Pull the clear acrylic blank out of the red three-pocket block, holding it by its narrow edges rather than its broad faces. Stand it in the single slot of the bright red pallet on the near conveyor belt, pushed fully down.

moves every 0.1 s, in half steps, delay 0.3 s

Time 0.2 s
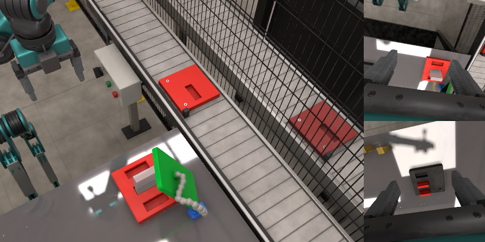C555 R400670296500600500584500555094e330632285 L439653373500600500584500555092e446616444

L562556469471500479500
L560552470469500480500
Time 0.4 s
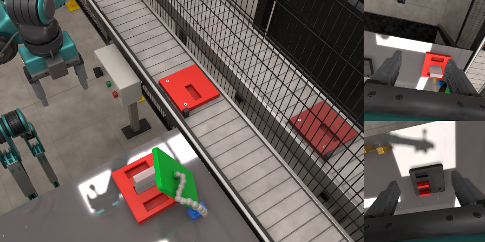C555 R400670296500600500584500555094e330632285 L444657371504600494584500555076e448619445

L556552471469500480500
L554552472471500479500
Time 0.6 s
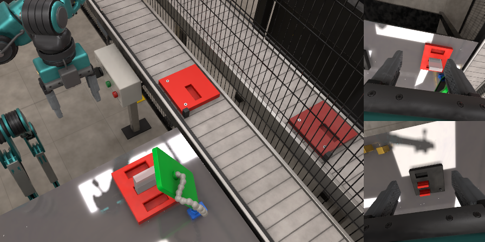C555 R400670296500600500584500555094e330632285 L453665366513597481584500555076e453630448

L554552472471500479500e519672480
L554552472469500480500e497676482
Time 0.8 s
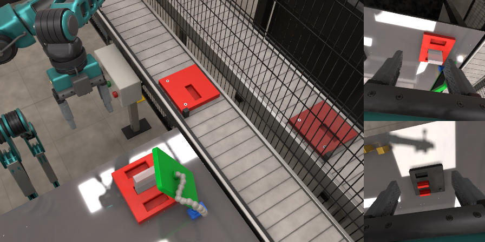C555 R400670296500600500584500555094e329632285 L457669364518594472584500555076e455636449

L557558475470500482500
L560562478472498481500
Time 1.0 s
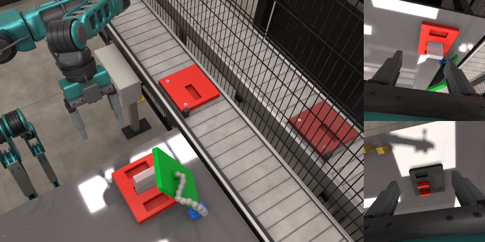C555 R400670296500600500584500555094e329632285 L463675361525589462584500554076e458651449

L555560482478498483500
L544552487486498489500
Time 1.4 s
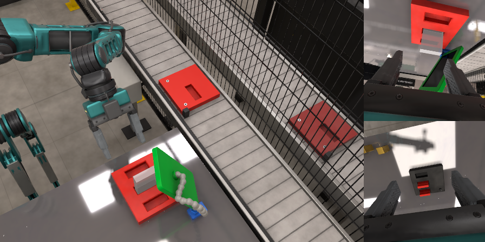C555 R400670296500600500584500555094e330632285 L477689355536574443584501554076e450691446

L502504501
hold
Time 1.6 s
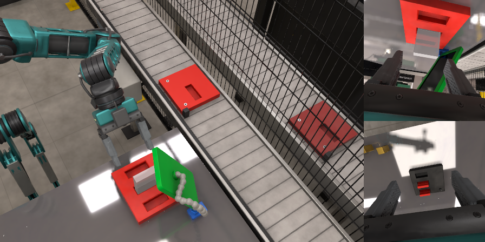C555 R400670296500600500584500555094e330632285 L480693354538571441584500554076e448694447

hold
L507510490
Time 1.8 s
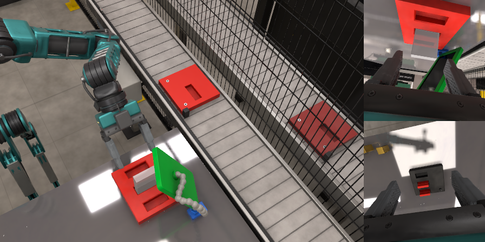C555 R400670296500600500584500555094e330632285 L481694354538571440584500554076e447695447

L516528477
L523542466
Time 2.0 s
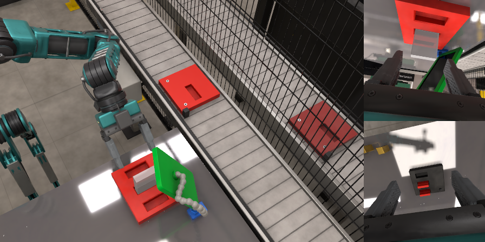C555 R400670296500600500584500555094e330632285 L481694354539571440584500554076e447695447

L524546462500500500493e509506481
L521540467e511500480
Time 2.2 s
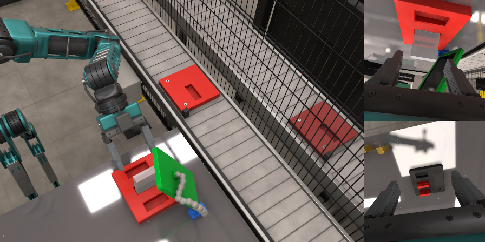C555 R400670296500600500584500555094e330632285 L482697351539571441584500554076e448695446

L517532474e513484494
L512518484e513478500
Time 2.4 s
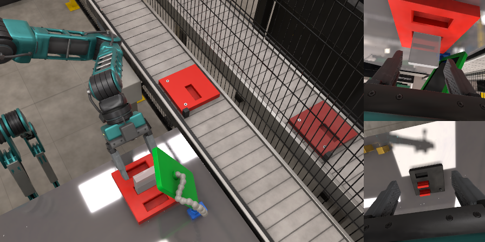C555 R400670296500600500584500555094e330632285 L485702347539571441584500554076e449695444

L505508494
hold
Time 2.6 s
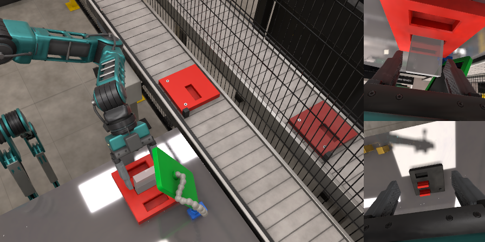C555 R400670296500600500584500555094e330632285 L487706344539571441584500554069e450693444

L498500501500500500478
hold
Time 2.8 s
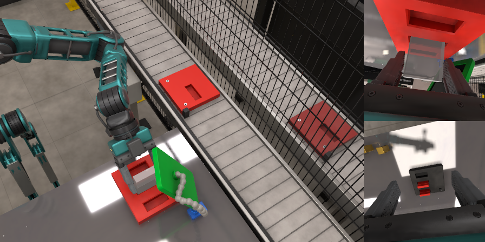C555 R400670296500600500584500555094e330632285 L488707343539571441584500555069e451692444

hold
hold
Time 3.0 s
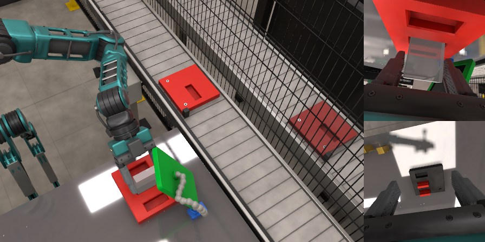C555 R400670296500600500584500555094e330632285 L487707343539571441584500555061e451692444

hold
L500494500
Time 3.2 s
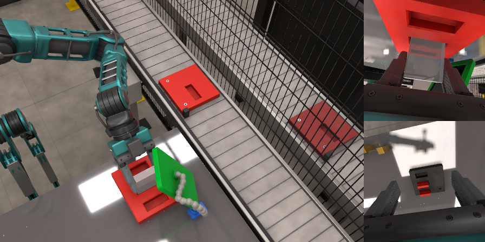C555 R400670296500600500584500555094e330632285 L487707343539571441584500555061e451692444

L500484500
L502472499
L500466500
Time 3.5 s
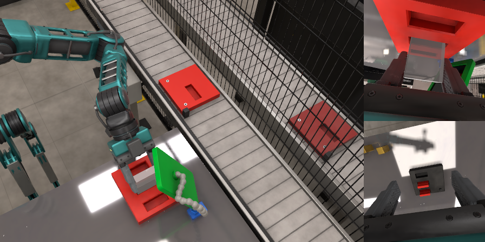C555 R400670296500600500584500555094e330632285 L487707343539571441584500555061e451692444

L500474500
L500486500
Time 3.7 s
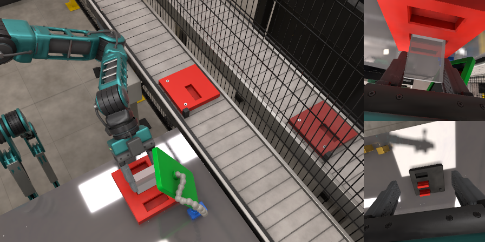C555 R400670296500600500584500555094e330632285 L488703343539571441584500555061e452690443

hold
hold
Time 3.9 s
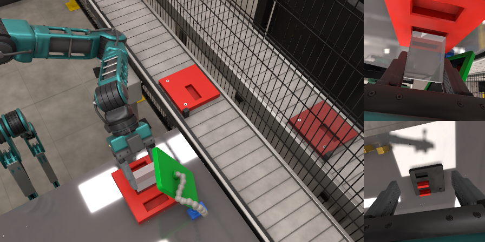C555 R400670296500600500584500555094e330632285 L487700343539571441584500555061e453689443

L499500504500498500500
L496494528500490500500
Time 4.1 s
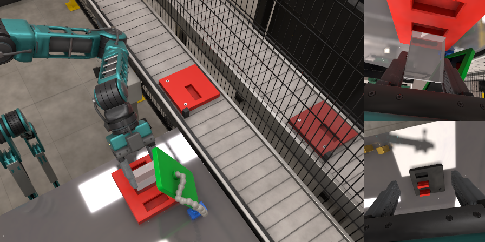C555 R400670296500600500584500555094e330632285 L487700343539571441584500555061e454688443

L493488554500482500500e475516528
L497486568500474500500e470524526
L506486569500466500500e473524521
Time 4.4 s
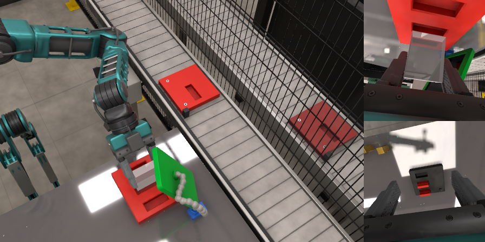C555 R400670296500600500584500555094e330632285 L487700344540571441583500556061e452689445

L513486567500464500500
L517486566500464500500
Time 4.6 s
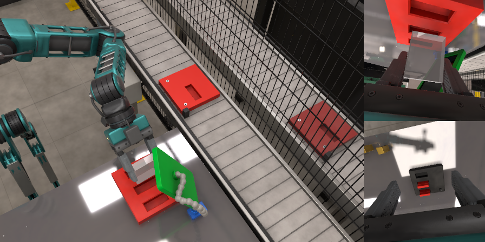C555 R400670296500600500584500555094e330632285 L487698351544571444578500562061e449692448

L519488563500464500500
L519490559502464499500
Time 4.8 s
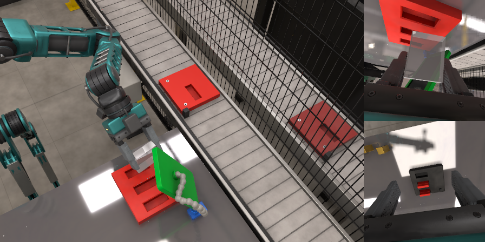C555 R400670296500600500584500555094e330633285 L487697359551570451569500572061e446694450

L521492558502464499500
L523490556500466500500
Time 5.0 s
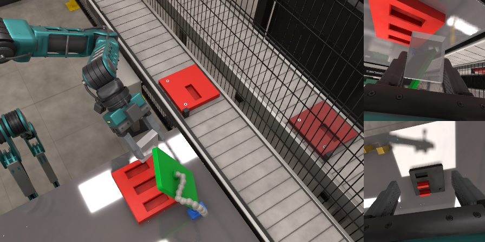C555 R400670296500600500584500555094e330632285 L489695366557570457559501580061e444695451

L523492556500466500500
L523494556500464500500
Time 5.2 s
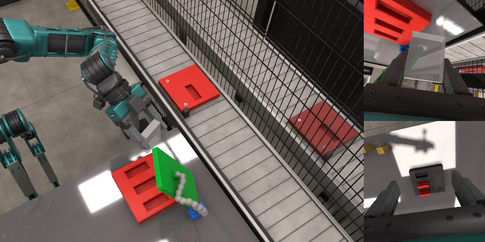C555 R400670296500600500584500555094e330632285 L491694371561571464551500586061e444695451

L524494553500464500500e503478516
L524494553500466500500e504466522
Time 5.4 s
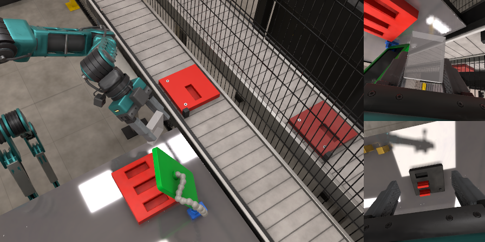C555 R400670296500600500584500555094e330632285 L493693377565570472540500592061e443696452

L524494553500466500500e506466519
L524496553500466500500e505470515
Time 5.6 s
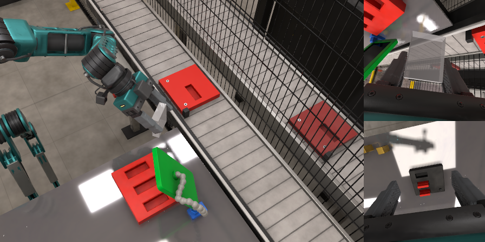C555 R400670296500600500584500555094e330632285 L496693383568570481527500596061e443696452

L526498553502466499500e506470513
L527498555502466499500e506468513
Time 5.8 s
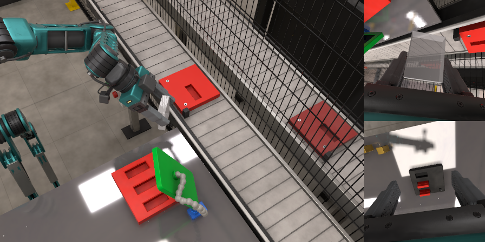C555 R400670296500600500584500555094e330632285 L499692390570571492511501599061e443691456

L527500555500466500500e505466515
L527502555500466500500e504464513
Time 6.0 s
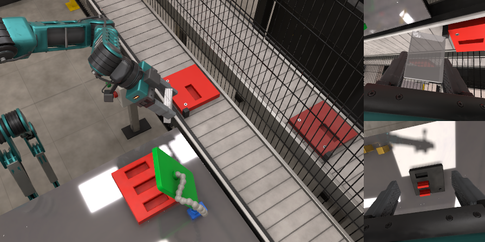C555 R400670296500600500584500555094e330632285 L502692396571571501498500600061e444687458

L529504556500466500500e503466512
L530508558500466500500e502476508
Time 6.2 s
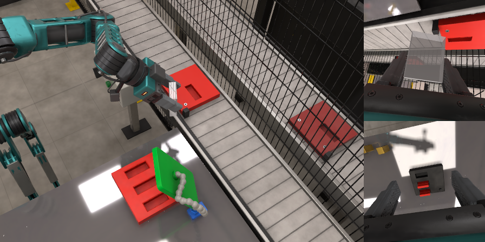C555 R400670296500600500584500555094e330633285 L505692402570570511485500599061e444684459

L533512561500466500500e501488504
L533518561500466500500
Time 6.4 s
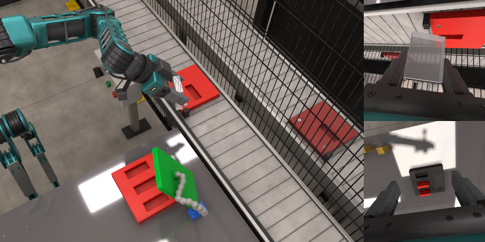C555 R400670296500600500584500555094e330632285 L507692407569571518475500597061e444682460

L528522554500476500500
L523524541500486500500
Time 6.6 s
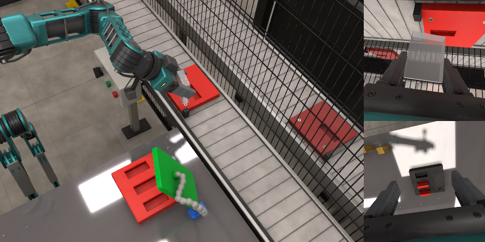C555 R400670296500600500584500555094e330632285 L511693415565571529460500591061e445679461

L513514523
L504504507
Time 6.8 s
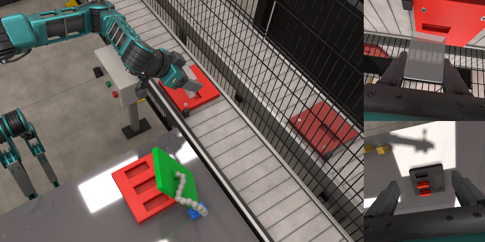C555 R400670296500600500584500555094e330632285 L514695420561571535451500587061e445679461

hold
hold
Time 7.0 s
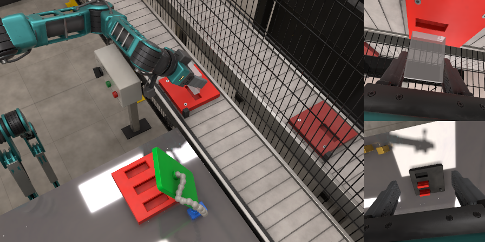C555 R400670296500600500584500555094e330632285 L517698426559571538445500584061e444680462

L499514498
L499528498
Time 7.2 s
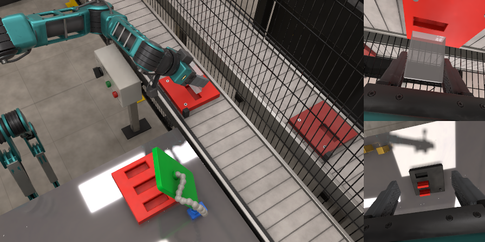C555 R400670296500600500584500555094e330632285 L518698426559571538445500584061e443680462

L500532500
L500526500
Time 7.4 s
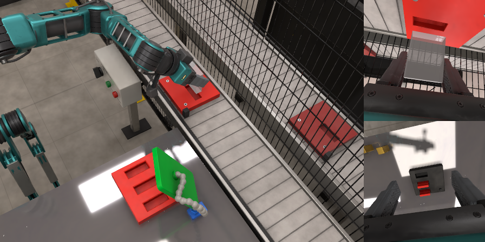C555 R400670296500600500584500555094e330632285 L518699426559571538445500584061e443680462

L500522500
L500520500
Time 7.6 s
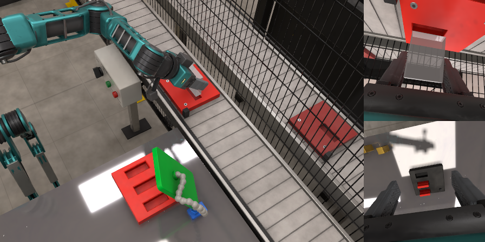C555 R400670296500600500584500555094e330632285 L518703426559571539445500584061e443681462

L500518500
L500512500
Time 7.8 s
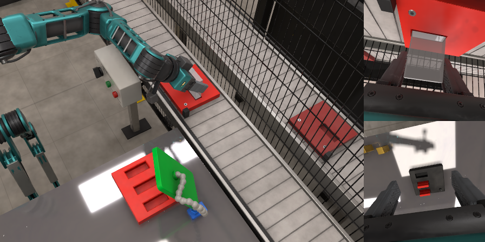C555 R400670296500600500584500555094e330632285 L518705426559571538445500584061e442681463

hold
L500508500
